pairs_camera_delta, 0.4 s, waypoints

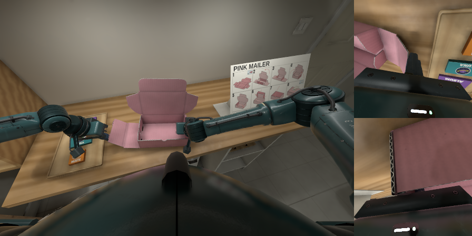R 41 41 631, -12 0 99, -99 1 -12, 9. L -288 84 542, 24 39 89, -97 13 20, 0. Base. Head 0 50. Camera 532, 0 -65 -76

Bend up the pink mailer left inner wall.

R: position x=-1 y=+6 z=+11 rotation rx=+1.5 ry=+1.8 rz=-0.9 grip=-9 | L: position x=+16 y=-13 z=-3 rotation rx=+0.2 ry=+2.2 rz=-1.8 grip=+16 | base forward=+0 left=+0 turn_left=+0.0 | head pan=+0.1 tilt=-0.1
